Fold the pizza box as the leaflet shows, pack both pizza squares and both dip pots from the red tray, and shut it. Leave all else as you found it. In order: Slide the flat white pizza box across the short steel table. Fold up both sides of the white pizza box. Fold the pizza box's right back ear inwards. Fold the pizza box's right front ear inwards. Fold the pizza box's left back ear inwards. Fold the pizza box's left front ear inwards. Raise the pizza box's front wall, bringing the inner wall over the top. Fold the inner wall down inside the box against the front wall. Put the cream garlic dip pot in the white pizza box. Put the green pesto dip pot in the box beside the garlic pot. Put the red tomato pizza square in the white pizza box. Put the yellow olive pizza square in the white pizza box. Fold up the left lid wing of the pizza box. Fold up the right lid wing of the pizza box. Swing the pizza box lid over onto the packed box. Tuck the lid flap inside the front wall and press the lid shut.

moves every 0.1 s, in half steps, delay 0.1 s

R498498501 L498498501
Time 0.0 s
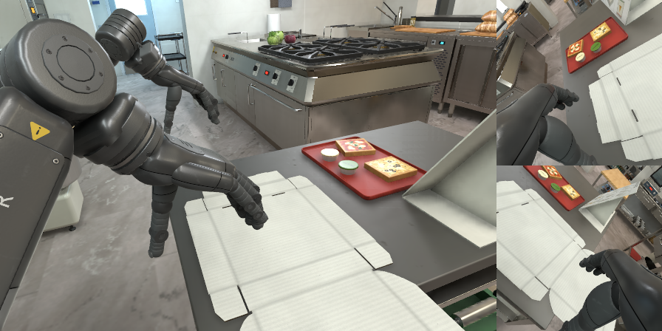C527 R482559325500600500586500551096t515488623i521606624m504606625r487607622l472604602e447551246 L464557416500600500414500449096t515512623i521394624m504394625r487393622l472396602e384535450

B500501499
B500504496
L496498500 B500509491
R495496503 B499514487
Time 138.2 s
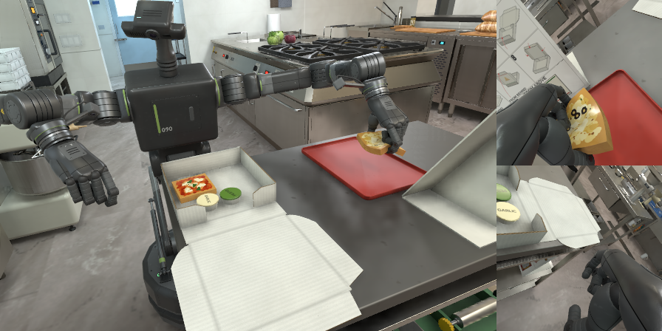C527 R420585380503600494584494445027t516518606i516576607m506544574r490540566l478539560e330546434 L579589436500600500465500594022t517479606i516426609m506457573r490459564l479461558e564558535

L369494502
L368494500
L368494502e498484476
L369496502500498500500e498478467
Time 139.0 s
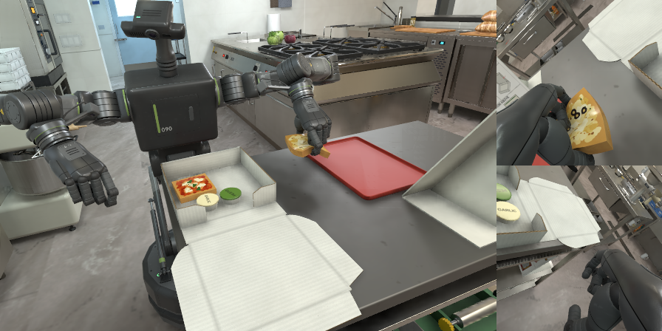C527 R420585380503600494584494445027t516518606i516576607m506544574r490540566l478539560e330545434 L531588437501600500464500593022t517479606i516426609m506457573r490459564l479461558e563554528

L370494503e477466419
L370496503e468462410
L369494502e456458401
L369496502e446454399
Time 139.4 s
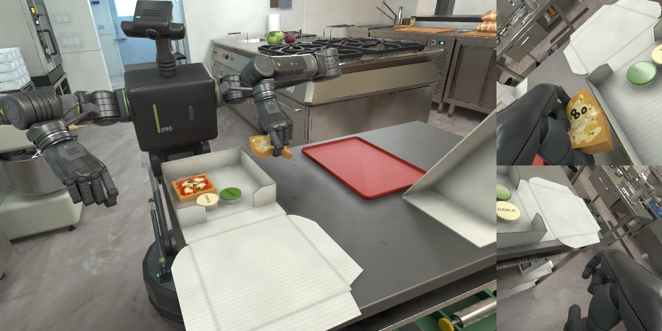C527 R420585380503600494584494445027t516518606i516576607m506544574r490540566l478539560e330545434 L506588437500600500464500593022t517479606i516426609m506457573r490459564l479461558e559547513

L374502501500498500500
L393530503
L418558503
L453580505
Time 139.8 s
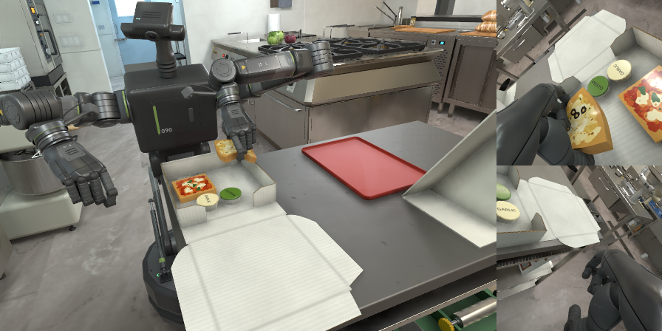C527 R420585380503600494584494445027t516518606i516576607m506544574r490540566l478539560e330546434 L484591436501600500463500593022t517479606i516426609m506457573r490459564l479461558e549540494

L481582503
L499564503
L502544504e500524491
L501522502e501508497
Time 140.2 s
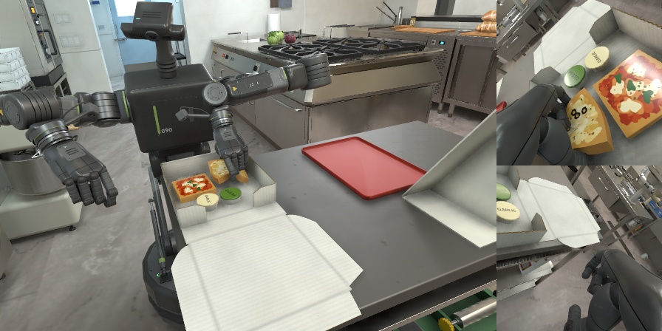C527 R420585380503600494584494445027t516518606i516576607m506544574r490540566l478539560e330546434 L480605436500600500463500593022t517479606i516426609m506457573r490459564l479461558e545546486

L499506503t500499500r500500501
L501496502t501504509i499496508
L501486502t500516517i498481516m500500501l500500501
L501484502t498529515i498472514r500500501
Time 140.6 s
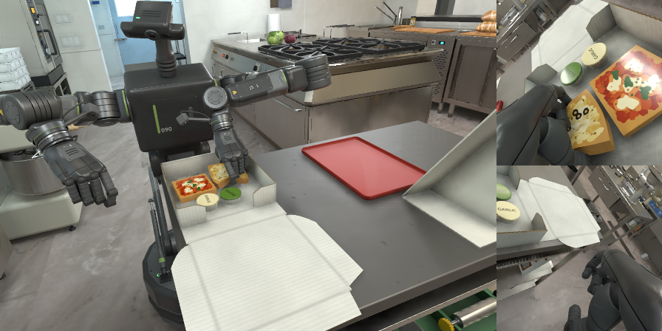C527 R420585380503600494584494445027t516518606i516576607m506544574r490540566l478539560e330546434 L480606436500600500463500593026t517482612i516425613m506457573r490459565l479461559e545547485

L502494504t497528508i500471507
L504504503t497528499i502481498
L503504505t500520495
L501494506t501511496i501498499
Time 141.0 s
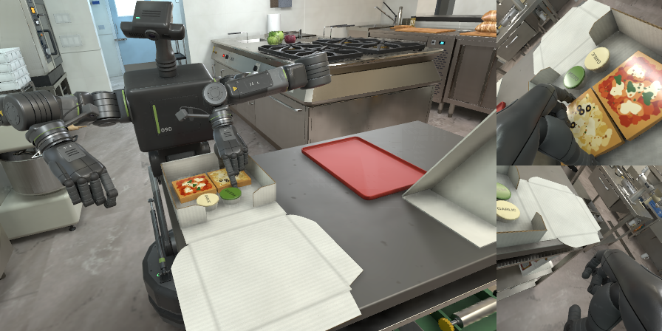C527 R420585380503600494584494445027t516518606i516576607m506544574r490540566l478539560e330546434 L480604436500600501463499593072t514512623i515394623m506457574r490459566l478461559e545545486

L500490504t501504499
L499490503t500496502i500501501
L501492502t500494502i500502501
Lt500494502
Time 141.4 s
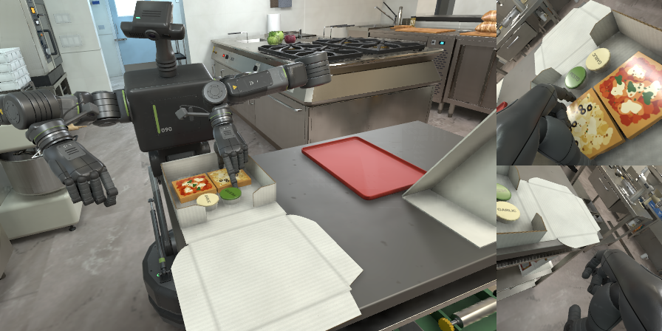C527 R420585380503600494584494445027t516518606i516576607m506544574r490540566l478539560e330546434 L480603436500600500463500593077t515516622i516392623m506457574r490459566l478461559e545545486

hold
Li499500500
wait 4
L504500503
L505500504
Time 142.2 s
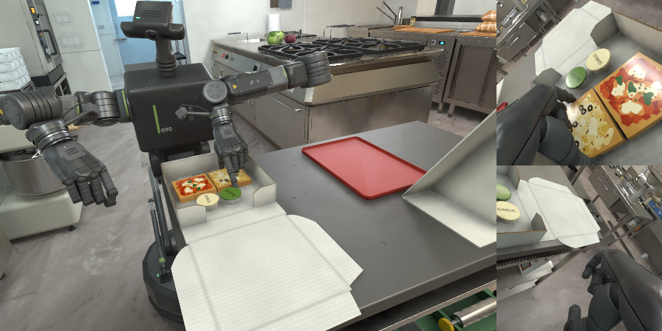C527 R420585380503600494584494445027t516518606i516576607m506544574r490540566l478539560e330546434 L480602436500600500463500593072t515512623i515394624m506457574r490459566l478461559e545545486

hold
hold
hold
R503500501507502496500t499497502i499503502 L501460502
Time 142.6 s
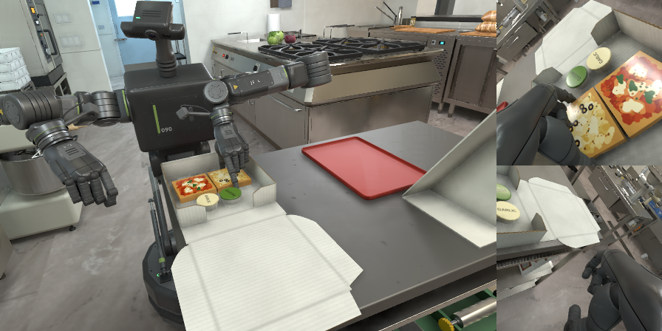C527 R420585380503600494584494445027t516518606i516576607m506544574r490540566l478539560e330546434 L480603437500600500463500593072t515512623i515394624m506457574r490459566l478461559e546545487

R506502499514502492500t499492509i499508510 L500424500500502500500
R508504498520504487500t499489515i499513518 L494406489499512498500e497454520
R505504497520504487500t499489514i500509514 L490420476500524496500
R505504497520504487500t500493509 L486446465499534494500
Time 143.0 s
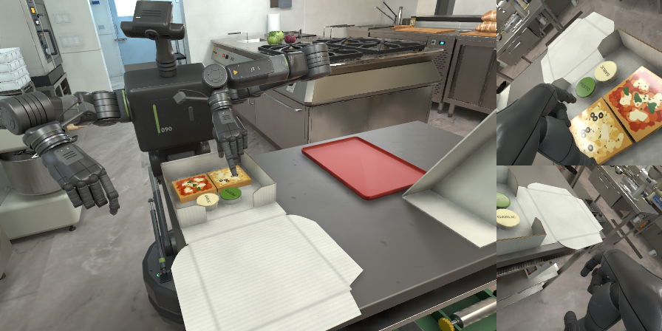C527 R421585380508600503582495443043t515508618i515589622m506544574r490540566l478539560e331547433 L480590435501600500467500595071t515512623i515394624m506457574r490459566l478461559e545540489

R507506496520502487500t502497503i500502501 L484470461499540494500
R510506497520502487500t501499501 L485488458499540494500
R508506498521502489500t500498500 L483494459499540494500
R506504499521504489500 L483496459497540495500
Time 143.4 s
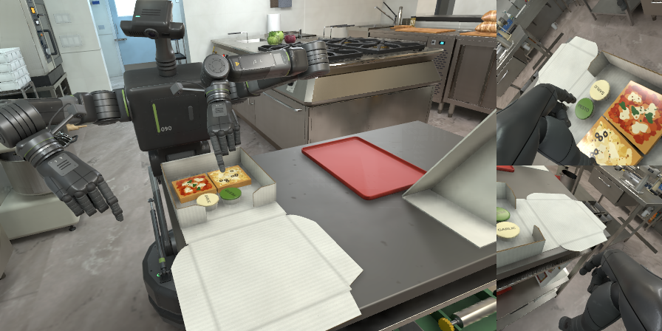C527 R422587379517597516581496441049t516503624i515592625m506544574r490540566l478539560e332549432 L477585427505600499492501600071t515512623i515394624m506457574r490459566l478461559e544538488

R506504499520504487500t499499500 L481498460497542495500
R508504498520504487500 L484496461497542495500
R508506498520504487500 L484498461499542494500e492508486
R508506498520502487500 L485496458499540494500e489506483
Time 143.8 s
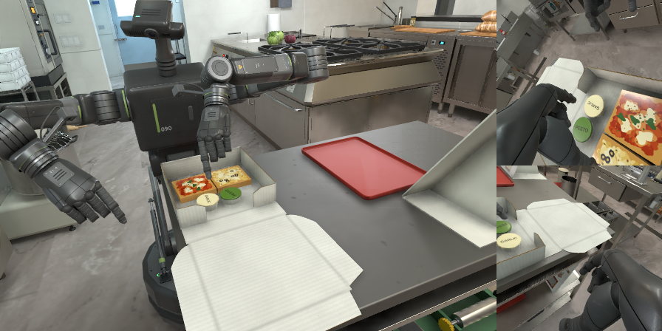C527 R424588379526592530579498439051t515502624i515592625m506544574r490540566l478539560e334553429 L473585418509600496522502597071t515512623i515394624m506457574r490459566l478461559e543542485

R506506499520502487500 L483500459499540494500
R506506499520504487500 L483504459497540495500
R509506500521504489500 L482518462497540495500
R509508500521504489500e513512491 L483550468499530494500
